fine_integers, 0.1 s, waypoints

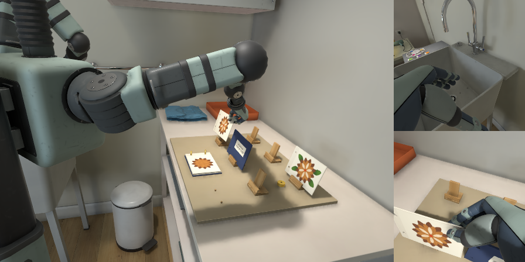R 628 -246 152, 27 61 -75, 64 -69 -33, 0, tips 13 33 104, 21 44 106, 5 45 105, -8 34 50. L 349 397 264, 53 35 -77, 55 -83 0, 81, tips 13 10 103, 18 -89 104, 3 -89 105, -11 -90 102. Base. Camera -233 -599 472, 79 48 -38, 53 -85 4
62794,-24647,15155,-23993,-7900,-6456,0,1251,3319,10433,2060,4369,10595,534,4527,10471,-805,3416,5002,34859,39676,26416,-26657,-8031,-9585,8060,1259,1027,10332,1776,-8898,10428,333,-8947,10526,-1057,-9014,10208,0,0,0

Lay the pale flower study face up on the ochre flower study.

60769,-25111,16227,-23187,-6909,-5297,99,1347,4037,10218,1822,3875,10303,462,4171,10314,-807,3415,4925,34895,39693,26408,-26656,-8037,-9600,8060,1259,1026,10333,1776,-8897,10428,333,-8946,10526,-1057,-9014,10208,33,8,4
